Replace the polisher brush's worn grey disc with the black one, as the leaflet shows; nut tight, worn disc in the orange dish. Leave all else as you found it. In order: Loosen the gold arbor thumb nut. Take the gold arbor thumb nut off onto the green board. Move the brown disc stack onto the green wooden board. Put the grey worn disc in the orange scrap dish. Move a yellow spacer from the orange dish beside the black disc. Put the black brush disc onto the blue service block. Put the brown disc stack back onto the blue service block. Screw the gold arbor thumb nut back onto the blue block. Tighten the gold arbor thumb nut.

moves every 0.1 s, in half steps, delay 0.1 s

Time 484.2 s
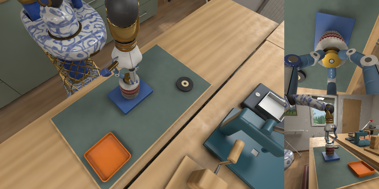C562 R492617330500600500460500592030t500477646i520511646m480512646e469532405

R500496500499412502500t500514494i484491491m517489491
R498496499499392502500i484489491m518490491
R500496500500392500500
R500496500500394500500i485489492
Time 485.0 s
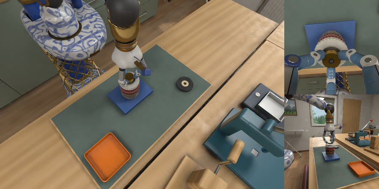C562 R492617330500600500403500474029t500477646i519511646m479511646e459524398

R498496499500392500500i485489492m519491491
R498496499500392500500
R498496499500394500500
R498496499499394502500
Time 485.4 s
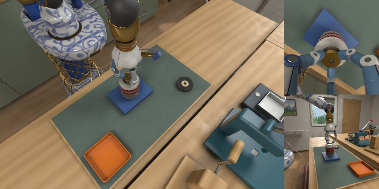C562 R492617330500600500452500413029t500477646i519511646m480511646e454522394

R500496500499392502500
R501496498500390500500
R499496497500390500500
R499496497500394500500
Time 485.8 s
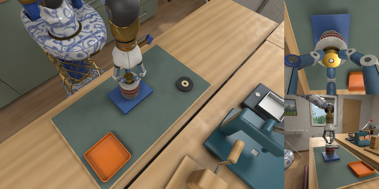C562 R492617330500600500539500408029t500477646i520510646m480511646e449520390

R499496497500392500500
R501496498500394500500e489496489
R500496500499394502500
R500496500499392502500
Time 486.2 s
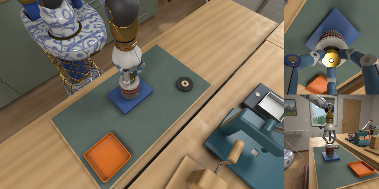C562 R492617330500600500589500454029t500477646i520510646m481511646e446519388

R501496498500390500500
R501496498500392500500
R501496498500392500500
R501496498500394500500
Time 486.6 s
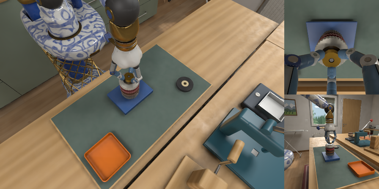C562 R492617330500600500594500533029t500477646i520510646m481511646e443519385

R501496498500394500500
R501496498500392500500i482490491m516490491
R501496498498392499500
R500496500498394499500e491498495
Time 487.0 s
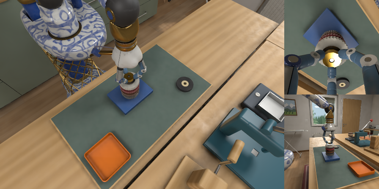C562 R492617330500600501542500591029t500478646i520511646m481512646e440518382

R500496500500392500500
R501496498500392500500
R501496498500400500500
R500496500498438499500m517489490
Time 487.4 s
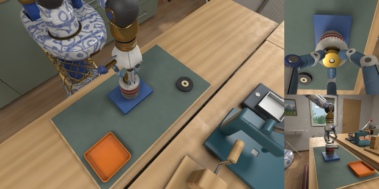C562 R492617330500600500465500594029t500478646i520512646m480512646e438518380

R500496500498476499500
hold
hold
R502496501500504500500t500510495i488491493m514492493
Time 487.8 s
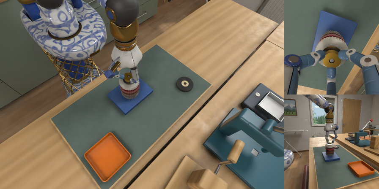C562 R492617330500600500447500585029t500478646i519512646m480511646e437518379

R502496501500506500500t500503499i496497498m505497498
R500496500500506500500t500499500i500501500m499500500
R500498500500510500500t500499500i501501500m499500500
R500498500501546498500t500498500m498500500
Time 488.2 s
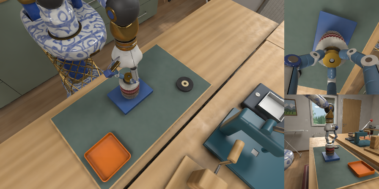C562 R492617330500600500450500587033t500477646i521513647m478513647e437518379

R500500500501584498500t500498500i501501500m498500500
R500500500500602500500t500495500i504503500m495502500
R500500500502606501500t500495500i505503500m496502500
R500500500503608499500i504502500
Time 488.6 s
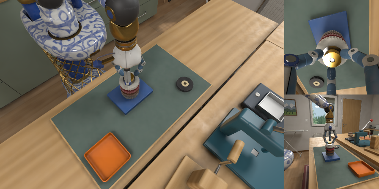C562 R492617330500600500509500600040t500473646i524515647m475514647e439518380

R500500500500608500500t500498500i502500500
R500500500500608500500
R500500500500608500500e517502517
R500500500500608500500
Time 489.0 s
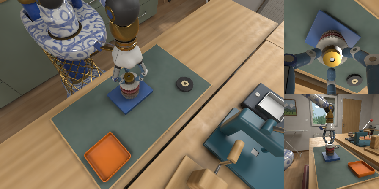C562 R492617330500600500578500563045t500470646i527515647m473515647e441518383

R499500502500604500500
R500500500501606498500
R500500500501608498500
R500498500500606500500
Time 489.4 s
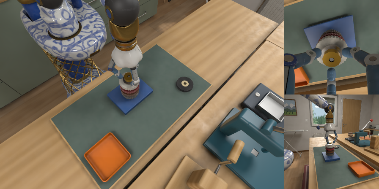C562 R492617330500600500599500489045t500470646i527515647m473515647e444519386

R500498500500606500500
R500500500501606498500
R500500500501608498500e519506518
R498500499500608500500
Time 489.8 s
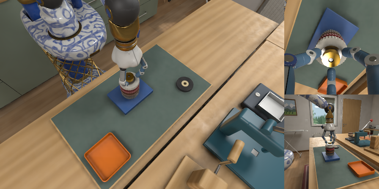C562 R492617330500600500561500421045t500470646i527515647m473515647e447519388

R500500500500606500500
R500500500500606500500
R500498500500606500500
R500500500500608500500
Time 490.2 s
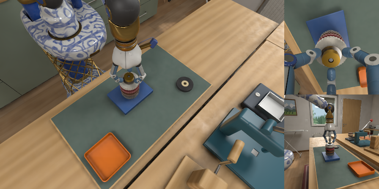C562 R492617330500600500486500401045t500470646i527515647m473515647e451521392

R498500499500606500500
R498500499500606500500
R499500502498606499500e524510522
R502500501498606499500
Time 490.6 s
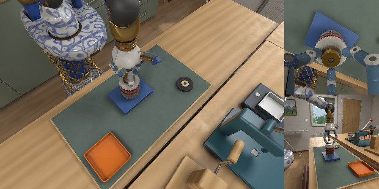C562 R492617330500600500420500440045t500470646i527515647m473515647e455522395

R500500500501608498500
R500500500501606498500
R499500502500606500500
R500500500500606500500e532522523
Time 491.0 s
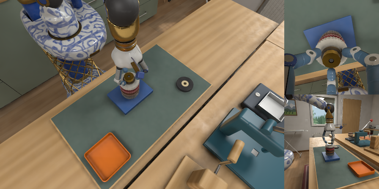C562 R492617330500600500403500526045t500470646i527515647m473515647e462526400

R500500500500606500500
R500500500500608500500
R500500500500598500500
R500500500500562500500
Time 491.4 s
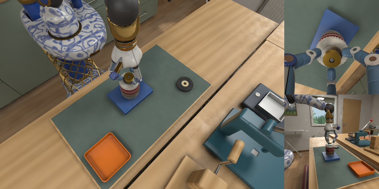C562 R492617330500600500442500581045t500470646i527515647m473515647e467530403

hold
R498500499
R498500499500500500500
hold
Rt500502500i497498500m503499500
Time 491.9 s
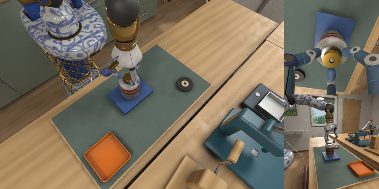C562 R492617330500600500458500591045t500470646i527515647m473515647e469532405

R500500500500502500500t500508500i492496500m508496500
R500500500500504500500t500512500i489494500m511494500
R500500500500504500500t500502499i496498498m504498498
Rt500505497i491495495m509495495
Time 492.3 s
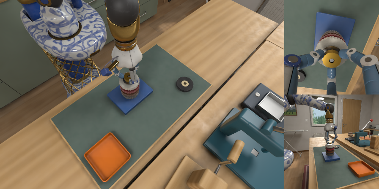C562 R492617330500600500460500591032t500477647i521512648m479512648e469532405

Rt500511494i484491491m516490491
R500498500500492500500t500510496i487493494m513492494
R500496500500456500500
R501496498500416500500
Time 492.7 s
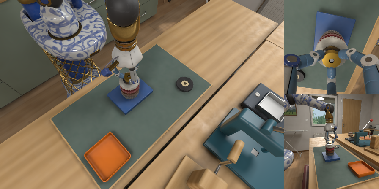C562 R492617330500600500454500589030t500477645i520512646m480511646e469532405

R501496498500396500500i487492494m514493494
R500498500500392500500t500511496i485491493m516492493
R500498500500392500500t500512495i484489491m518491491
R500496500500392500500t500513495i483489491m519490490e475484486
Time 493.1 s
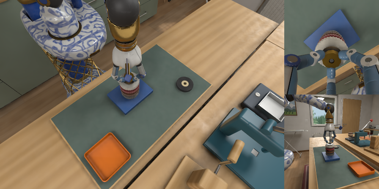C562 R492617330500600501406500534030t500477645i519512646m479511646e463527401

R500496500498392499500
R500496500498392499500i484489491m520491490
R498496499500392500500i484488491
R498496499499392502500
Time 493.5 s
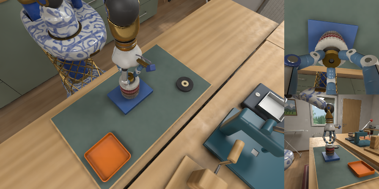C562 R492617330500600500411500455030t500477646i519512646m479511646e458524397

R500496500499394502500
R500496500500392500500
R500496500500392500500
R498496499500394500500
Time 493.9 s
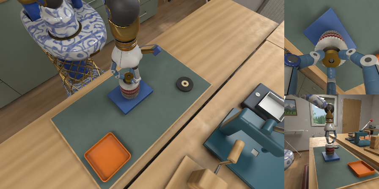C562 R492617330500600500470500405029t500477646i519511646m480511646e453521393

R498498499500392500500
R499496497500392500500
R501496498499392502500
R500496500499392502500e491496490
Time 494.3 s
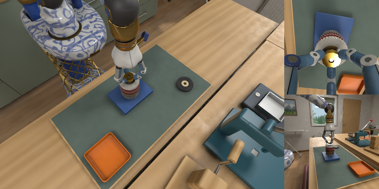C562 R492617330500600500548500412029t500477646i520511646m480511646e448520390

R500496500500392500500t500514494m518492491
R498498499500394500500
R499496497500392500500
R499496497500392500500
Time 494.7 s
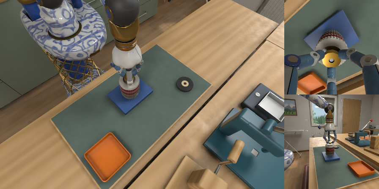C562 R492617330500600500596500474029t500477646i520511646m480511646e446519387

R500496500500394500500
R500496500500392500500
R499498497500392500500
R498496499498394499500
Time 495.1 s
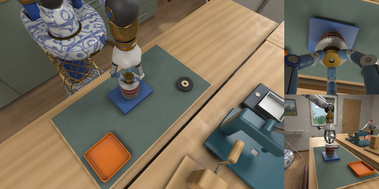C562 R492617330500600501586500551029t500477646i520511646m480511646e442518384

R500496500498394499500
R500496500499392502500e492500493
R500496500499392502500
R500496500500392500500
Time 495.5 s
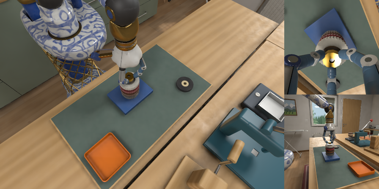C562 R492617330499600500523500597029t500478646i520511646m480512646e440518382

R498496499500392500500t500513494m517490491
R498496499500400500500
R498496499500438500500
R500496500500478500500
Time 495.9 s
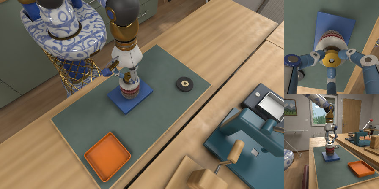C562 R492617330500600500451500587029t500478646i520511646m480511646e437518379

hold
Rt500511495i486490492m516492492
Rt500506497i492494496m510495496
R498498499500504500500t500502499i497498499m503498499
R498498499500506500500t500499500i501500500m499500500
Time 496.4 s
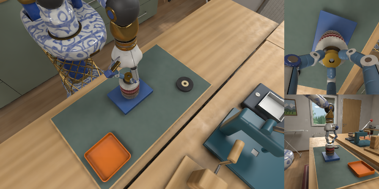C562 R492617330500600500448500585030t500477646i520512646m480511646e437518379

Ri501501500m499500500
R500498500500508500500t500499500i501501500m499501500
R500498500500544500500t500498500i502501500m499501500
R500500500500584500500t500495500i504502500m496502499
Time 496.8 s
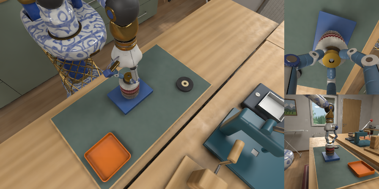C562 R492616330500600500452500588034t500475646i521513647m477513647e437518379

R500500500501602498500i504502500m496502499
R500500500501606498500m497502500
R500498500500606500500i502501500e517500517
R500500500500608500500t500499500
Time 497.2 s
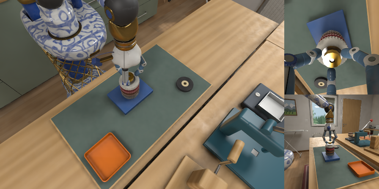C562 R492616330500600500519500598043t500471646i525515647m474515646e439518381

R502500501500608500500
R500500500500606500500
R500500500500606500500
R500500500501606498500
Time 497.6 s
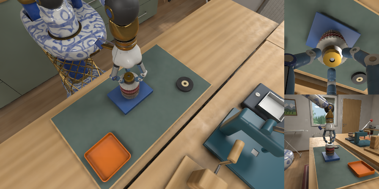C562 R492616330500600500583500555045t500470646i526515647m473515647e442518384

R500500500501608498500
R498500499500606500500
R500500500502606501500
R500498500501606498500
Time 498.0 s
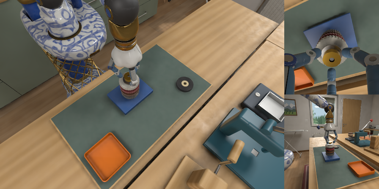C562 R492616330500600500598500478045t500470646i526515647m473515647e445518386

R500498500501606498500e518504520
R499498502500606500500
R502500501500608500500
R500500500500608500500
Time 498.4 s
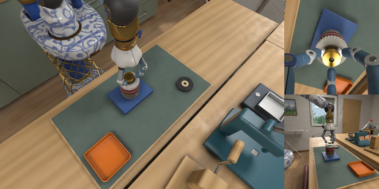C562 R492616330500600500553500415045t500470646i526515647m473515647e448519390

R498500499500606500500
R500500500500606500500
R500500500500606500500
R500500500498606499500
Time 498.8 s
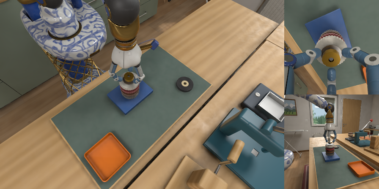C562 R492616330500600500476500403045t500470646i526515647m473515647e452521393

R500500500499606497500
R500500500501606498500
R500500500500606500500e528516521
R500500500500606500500
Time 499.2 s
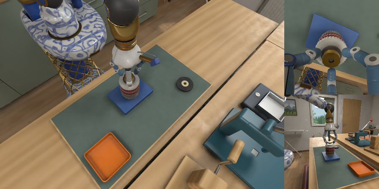C562 R492616330500600500414500449045t500470646i526515647m473515647e456522396

R499500502500606500500
R498500499500606500500
R500500500500606500500
R502500501500606500500
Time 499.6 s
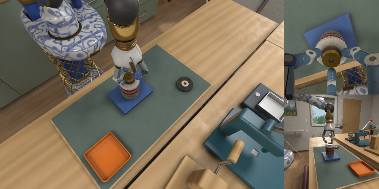C562 R492616330500600500403500525045t500470646i526515647m473515647e462526400

R500500500500606500500
R500500500500598500500
R500500500500562500500e520518514
R500500500500522500500
